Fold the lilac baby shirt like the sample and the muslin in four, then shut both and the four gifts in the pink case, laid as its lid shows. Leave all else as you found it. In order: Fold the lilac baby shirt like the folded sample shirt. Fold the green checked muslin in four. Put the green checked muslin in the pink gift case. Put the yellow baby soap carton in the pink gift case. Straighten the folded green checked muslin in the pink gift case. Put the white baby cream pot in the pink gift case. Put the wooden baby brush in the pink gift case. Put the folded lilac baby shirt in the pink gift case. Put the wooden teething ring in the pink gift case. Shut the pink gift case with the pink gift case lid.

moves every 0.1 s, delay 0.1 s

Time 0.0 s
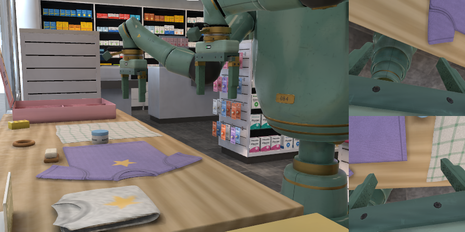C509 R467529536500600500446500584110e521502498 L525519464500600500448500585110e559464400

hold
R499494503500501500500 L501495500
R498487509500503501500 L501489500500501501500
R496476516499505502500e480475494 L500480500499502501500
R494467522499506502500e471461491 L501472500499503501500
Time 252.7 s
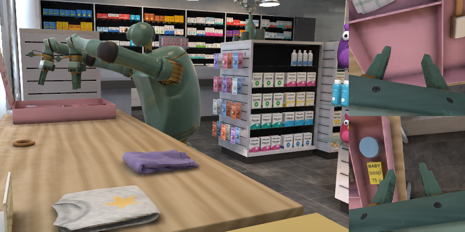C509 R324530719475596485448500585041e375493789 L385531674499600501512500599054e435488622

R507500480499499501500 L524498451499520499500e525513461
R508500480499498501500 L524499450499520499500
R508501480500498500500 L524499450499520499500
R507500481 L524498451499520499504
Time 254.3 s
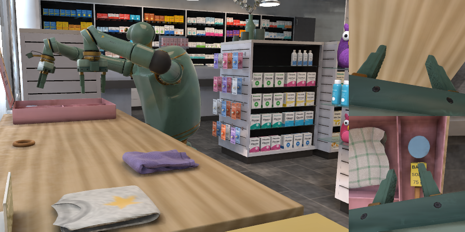C509 R334531690476596483443500582038e374491766 L420529601500600500591500541069e486498586

hold
L500499500
hold
B500503500
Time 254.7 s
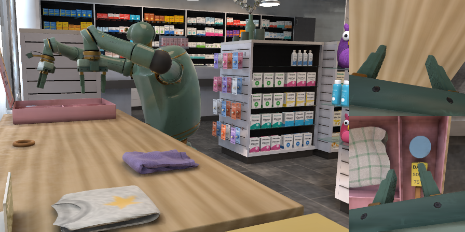C509 R334531690476596483442500581038e374491766 L420529600500600500592500540069e487498586

B500509500
B500515500
B500522500
B500528501
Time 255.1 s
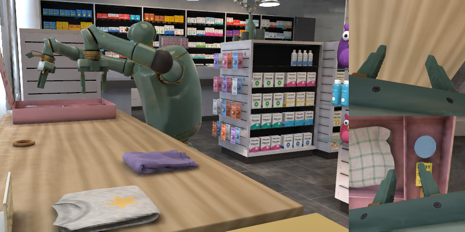C509 R337531684476596483442500581038e376491761 L422529595500600499591500540069e489497581

B500534501
B500540501
B500546500
B500551500
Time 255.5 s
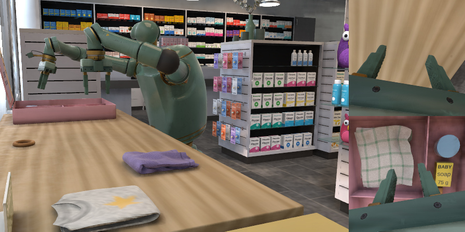C509 R343531669476596483442500581038e383491746 L429529580500600499591500541069e496497566

B500556500
B500559501
B500562501
B500565501
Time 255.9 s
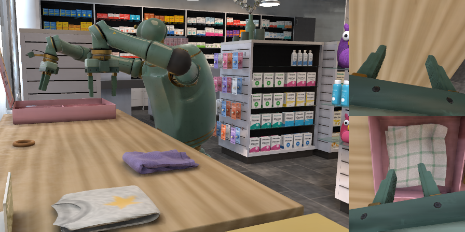C509 R353531646476596483442500581038e393491723 L439529557500600499591500541069e506497544

L501500500 B500567501
B500569501
B500570501
B500570501
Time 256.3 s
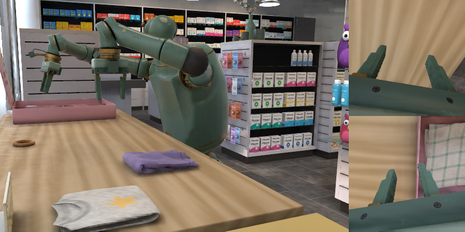C509 R365531619476596483441500581038e404491696 L451529531500600500591500541069e518498517

B500569501
B500568501
B500566501
B500564501
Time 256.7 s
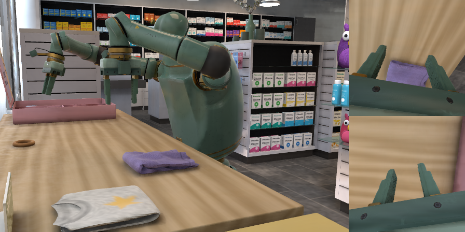C509 R375531596476596483441500581038e413491676 L462529508500600500591500541069e528498497

B500561501
B500558501
B500554500
B500550500
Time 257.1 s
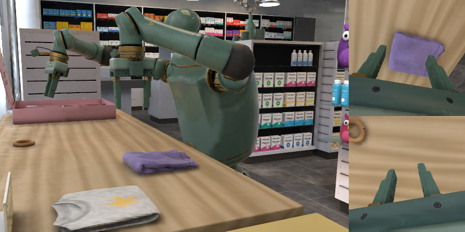C509 R387531570476596483441500581038e426491647 L474529482500600500591500541069e541498469

B500544501
B500538501
B500533500
B500527500
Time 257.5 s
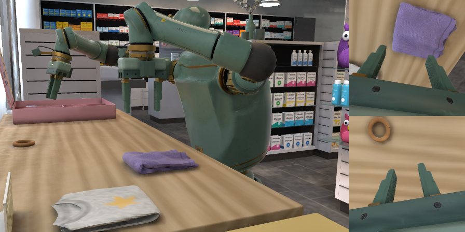C509 R393531556476596483441500581038e431491635 L480529468500600500591500542069e547498456

B500521501
B500514501
B500507500
hold
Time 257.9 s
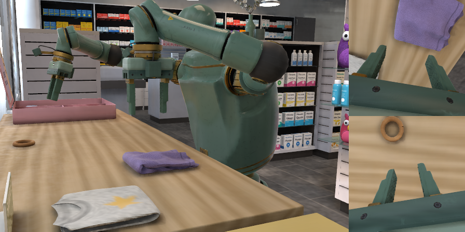C509 R397531548476596483441500581038e435491626 L484529460500600500591500542069e551498448

hold
hold
hold
R500501498500500500497 L499502501
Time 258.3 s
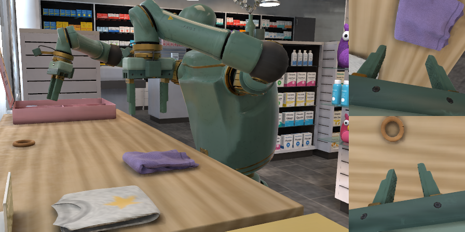C509 R397531548476596483441500581038e435491626 L484529461500600500591500542069e551498447

R498504494500500500497 L497506503500500500496
R497507490 L495510505
R496509487500499501500 L493513506501500499496
R495511484 L490516507
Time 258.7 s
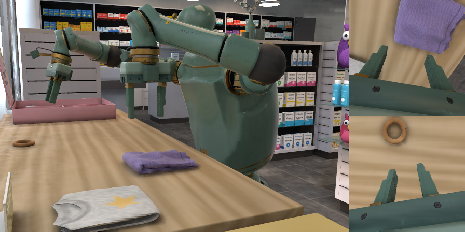C509 R396534545476596483441500581035e435492623 L482532462501600500591500542061e550499447

R494513481499499501500 L489519508501501499495
R494514479 L489521508
R493514479499499501500 L488521508500501499496
R493514479 L489521508
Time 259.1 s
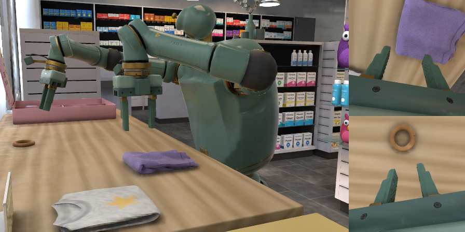C509 R392540536476595482439500580035e437497612 L476542465503600501591497541052e543503448

R493514480500499501500 L490521508501500500497
R494515481500499501500 L493523506501500500500
R494518482 L495524504
R493521487 L498525502
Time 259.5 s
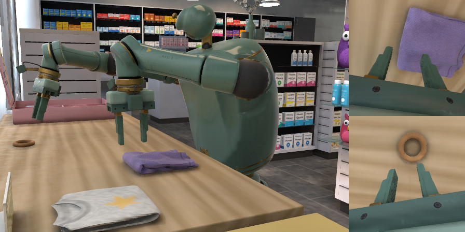C509 R390547528476595481438500579035e441501600 L473551468504600502591496540049e540509449

R493522491 L500524501
R494520494499500501500 L502521501
R495517495 L501517501500500500497
R497512497 L501513501
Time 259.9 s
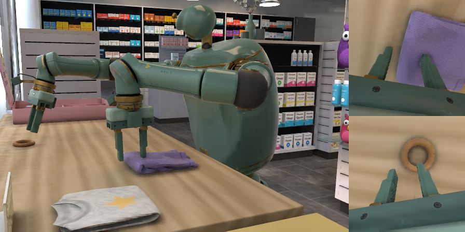C509 R387556525475595481438500579035e444506594 L473561468504600502591496541046e541514449

R498508498 L501509500
R499504500 L501505500
hold
hold
